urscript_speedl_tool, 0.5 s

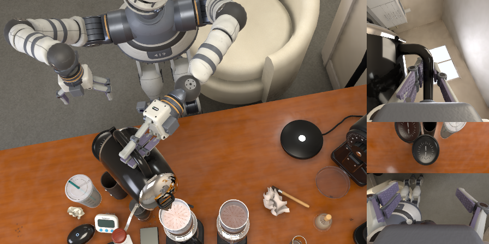R -387 1088 569, 0 100 0, -99 0 -15, 120. L -215 924 325, -60 -7 -79, -17 -96 22, 19. Camera 2215, -8 91 40, 100 9 0

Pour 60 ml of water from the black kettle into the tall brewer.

speedl(in_tool([0.000, 0.000, 0.000, 0.00, 0.00, 0.00]), a=5) # right
rq_move(0) # right
speedl(in_tool([0.006, 0.002, 0.001, 0.01, 0.01, -0.01]), a=5) # left
rq_move(254) # left
